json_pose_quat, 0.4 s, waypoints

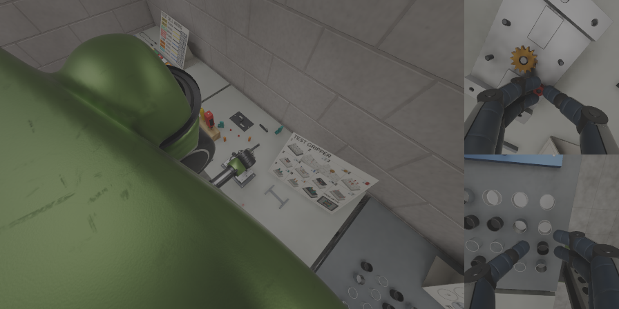R 250 -690 183, 0 0 -100, -99 -17 0, 30, tips 0 -24 146, 12 23 146, -12 23 146. L 360 251 57, -3 -2 -100, 87 50 -4, 3, tips 0 10 145, 12 -9 146, -12 -10 146. Base. Camera 72 44 930, 29 33 -90, 75 -66 0
{"right": {"position": [0.250, -0.690, 0.183], "rotation": [0.001, 0.764, -0.645, -0.002], "gripper": 0.030, "thumb": [0.000, -0.024, 0.146], "index": [0.012, 0.023, 0.146], "middle": [-0.012, 0.023, 0.146]}, "left": {"position": [0.360, 0.251, 0.057], "rotation": [0.011, -0.501, -0.865, 0.015], "gripper": 0.003, "thumb": [0.000, 0.010, 0.145], "index": [0.012, -0.009, 0.146], "middle": [-0.012, -0.010, 0.146]}, "base": [0.000, 0.000, 0.000]}

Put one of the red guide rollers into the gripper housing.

{"right": {"rotation": [0.003, 0.764, -0.645, -0.002], "index": [0.012, 0.023, 0.147], "middle": [-0.012, 0.023, 0.147]}, "left": {"position": [0.359, 0.251, 0.057], "thumb": [0.000, 0.011, 0.145], "index": [0.012, -0.010, 0.146], "middle": [-0.012, -0.011, 0.146]}, "base": [0.001, 0.000, 0.000]}
